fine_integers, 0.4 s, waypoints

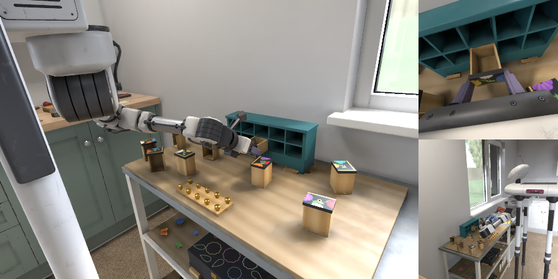R 701 -34 85, 82 0 -57, 0 -100 0, 59. Base. Camera 99 -490 427, 63 69 -36, 71 -70 -8
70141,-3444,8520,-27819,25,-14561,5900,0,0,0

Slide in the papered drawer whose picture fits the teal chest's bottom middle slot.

70788,-3436,8568,-27818,37,-14572,4400,20,6,-1
